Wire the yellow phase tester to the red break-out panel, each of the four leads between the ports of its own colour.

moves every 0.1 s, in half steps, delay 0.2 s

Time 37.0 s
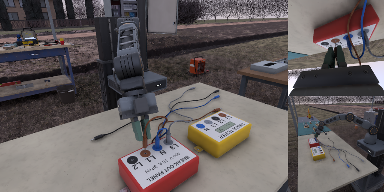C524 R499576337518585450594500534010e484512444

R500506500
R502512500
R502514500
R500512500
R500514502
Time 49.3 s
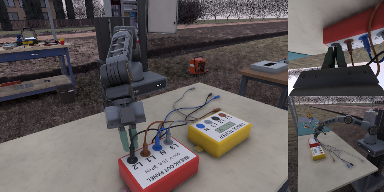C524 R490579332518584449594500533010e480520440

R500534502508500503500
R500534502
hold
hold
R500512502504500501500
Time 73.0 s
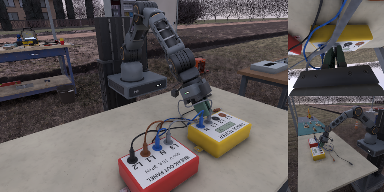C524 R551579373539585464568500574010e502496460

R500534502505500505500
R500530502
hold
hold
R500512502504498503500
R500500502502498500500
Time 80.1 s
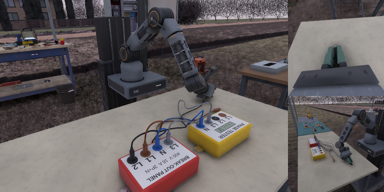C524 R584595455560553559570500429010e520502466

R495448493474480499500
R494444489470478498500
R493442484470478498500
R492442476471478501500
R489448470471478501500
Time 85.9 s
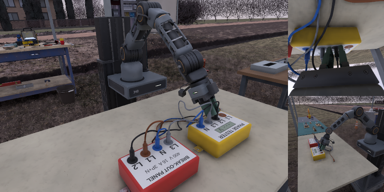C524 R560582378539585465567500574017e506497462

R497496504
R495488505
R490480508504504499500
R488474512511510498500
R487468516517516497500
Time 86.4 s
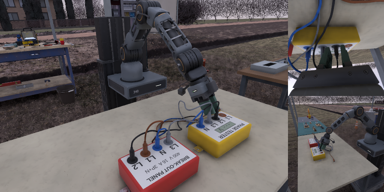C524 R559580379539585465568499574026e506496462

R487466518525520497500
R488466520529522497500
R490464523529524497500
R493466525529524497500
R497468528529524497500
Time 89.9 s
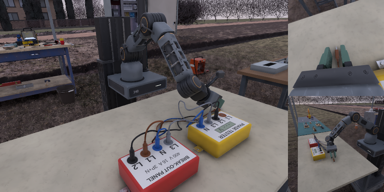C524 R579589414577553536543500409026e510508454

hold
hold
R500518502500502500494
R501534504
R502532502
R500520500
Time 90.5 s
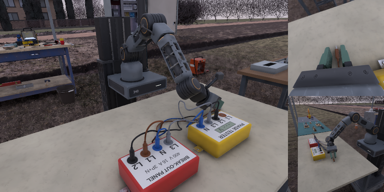C524 R579591415577553536542500409026e511509454

R498510500
hold
R500500500
R500500500500500500479
hold
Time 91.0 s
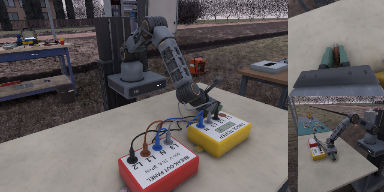C524 R579595415577553536542500409020e511511453

hold
hold
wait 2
R500492500492494501500
R500484502486486501500
R500476502479482504500
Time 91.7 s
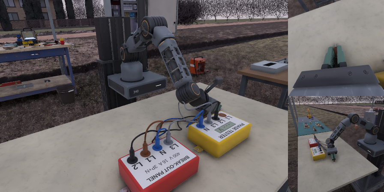C524 R579595415577553536542500409010e511511453

R500472502473478505500
R498468502471476505500
R498466502473476503500
R498466500473476503500
R498466498471476505500
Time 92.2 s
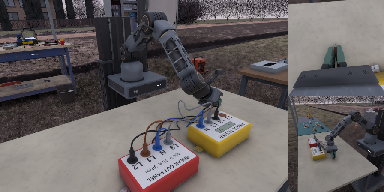C524 R579590415569562536556486418010e511506456

R496468497471476505500
R494468497473476505500
R495468495473476505500
R495468493471476503500
R496470489471476503500
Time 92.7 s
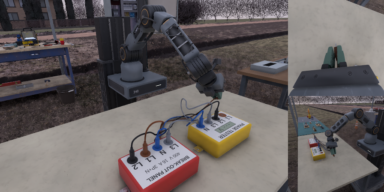C524 R578580415557575532575468442010e511499462

R494472487471476505500
R495474485473476505500
R493474480473476505500
R492478476473478505500
R491480474471478503500
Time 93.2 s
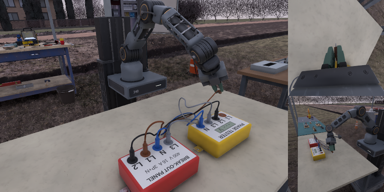C524 R577572412548584523586459469010e510495466

R489486472471476503500
R490490468471476505500
R490496466471476505500
R490500464471476505500
R488502463473476503500
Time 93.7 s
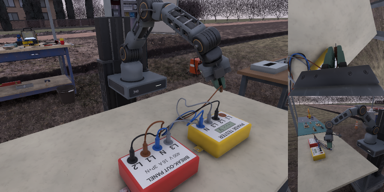C524 R574567404540591508591459504010e510493467

R490504464473476503500
R490504464471478505500
R490504464471478505500
R490508464471476503500
R490514466471476503500
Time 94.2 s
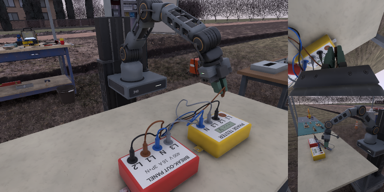C524 R571568394536593491588469535010e509494466

R491522472473476505500
R494526479473476505500
R495526485471476503500
R496520491471478503500
R497514495477482504500
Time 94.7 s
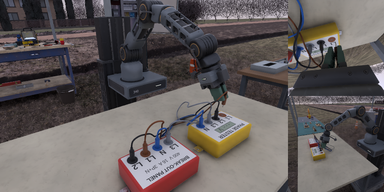C524 R569571386536590477579483559010e509495465

R500510498485488503500
R500504500492494501500
hold
hold
hold
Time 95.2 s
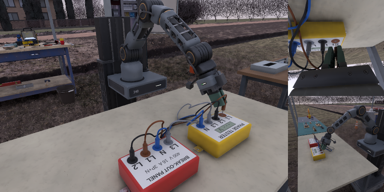C524 R568576384539585464568500574010e509494466

hold
hold
hold
R502506498
R502510498
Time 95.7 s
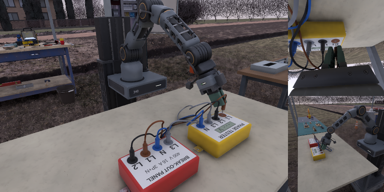C524 R568576384539585464568500574010e509494466

R500510498
R500510500
R500514500
R500518502
R500522502
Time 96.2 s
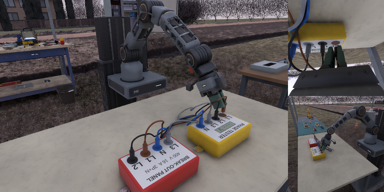C524 R568578384539585464568500573010e509495465

R500530502504500503500
R500530502
R500534502505500505500
R498528502
R498528502
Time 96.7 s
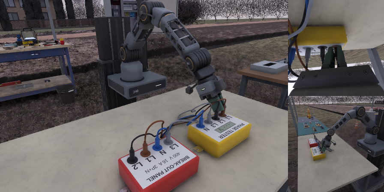C524 R568581384539585464568500573010e510496464

hold
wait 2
R500514500504498503500
R500500500
R500498500502500500500
hold
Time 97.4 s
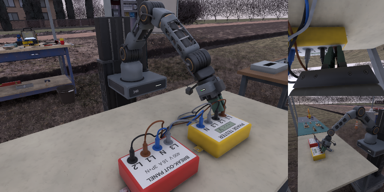C524 R568582384539584463568500573010e510496464

R500498500500500500500
hold
R500498500500500500516
hold
hold
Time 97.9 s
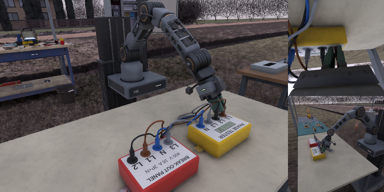C524 R568582384539585465568500574010e510496464

hold
hold
hold
R498496502
R490480508
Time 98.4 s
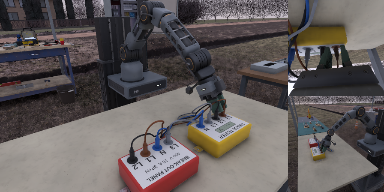C524 R568581384539585464568500574026e510496464

R481460517
R468436529
R459416535500500500533
R456408539
R459410537
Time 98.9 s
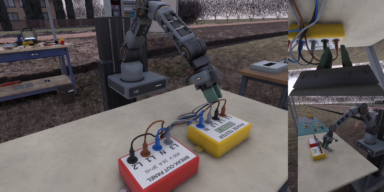C524 R564573388539585464568500574026e506489470

R466424532
R471442525
R483468513
hold
hold
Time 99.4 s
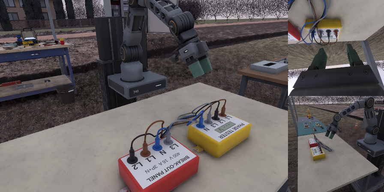C524 R553550397539585464568500574059e495478484

hold
hold
hold
hold
hold
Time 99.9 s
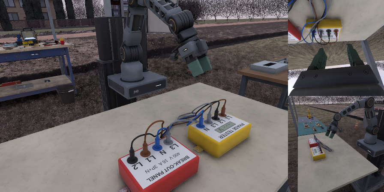C524 R553549397539585464568500574059e495477485

hold
hold
hold
hold
hold
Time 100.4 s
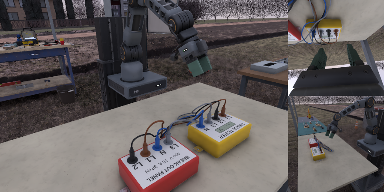C524 R553549397539585464568500574059e495477485

done
